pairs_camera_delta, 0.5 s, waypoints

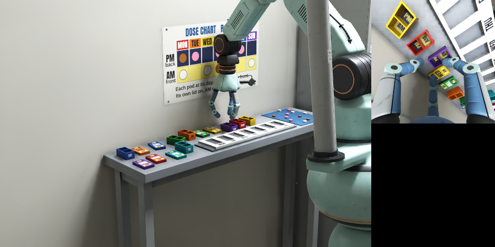R 147 -35 1944, 1 96 28, -44 26 -86, 44, tips 0 -30 147, 26 15 146, -26 15 146. Base. Camera 1416, -2 -96 -28

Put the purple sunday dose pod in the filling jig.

position x=+2 y=+0 z=-6 rotation rx=+2.2 ry=+35.4 rz=+13.3 grip=+1 thumb thumb_x=+0 thumb_y=+0 thumb_z=+0 index index_x=+0 index_y=+0 index_z=+0 middle middle_x=+0 middle_y=+0 middle_z=+0 | base forward=+0 left=+0 turn_left=+0.0
